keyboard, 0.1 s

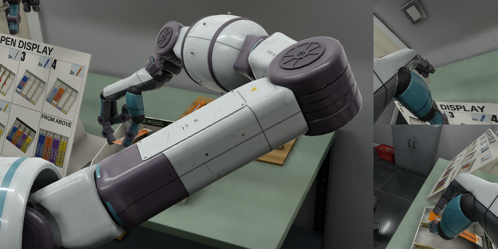R -186 733 1167, -14 95 -29, -90 -1 43, 7, tips 21 40 153, 23 78 154, 9 56 79. L -420 531 1417, 0 100 0, -9 0 -100, 119, tips 22 14 152, 30 -130 154, 6 -130 154. Base. Camera 852, -3 52 86, 100 5 0

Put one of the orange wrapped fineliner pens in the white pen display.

R> f10 x7
